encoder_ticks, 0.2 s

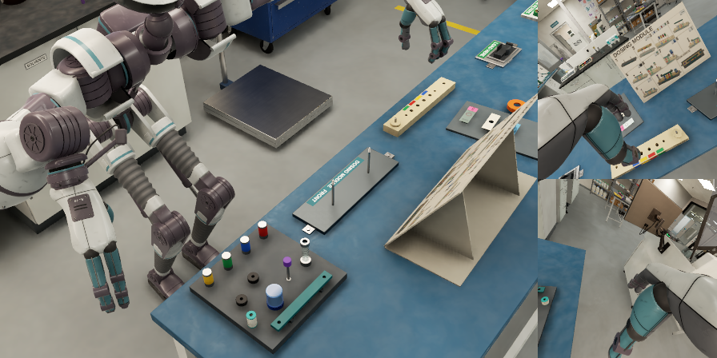R joints 125 74 -55 100 -114 101 -134, 702 -563 296, 0 1 -100, 87 -50 -1, 119, tips 21 -14 152, 30 130 154, 6 130 155. L joints 136 82 -77 112 83 -79 30, 677 464 215, -1 -1 -100, -100 2 1, 69, tips 22 -13 154, 34 -103 155, 9 -103 154. Torso joints 291. Base. Camera 1399 -837 1116, -53 51 -68, 74 67 -7
3471,2894,1425,3187,755,3192,522,119,21,-14,152,30,130,154,6,130,155,3595,2978,1171,3321,2991,1154,2385,69,22,-13,154,34,-103,155,9,-103,154,291,0,0,2048

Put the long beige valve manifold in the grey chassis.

3471,2894,1424,3188,751,3193,523,119,21,-14,152,30,130,154,6,130,155,3537,3005,1153,3326,2963,1228,2373,70,22,-13,154,34,-103,155,9,-103,155,291,0,0,2048
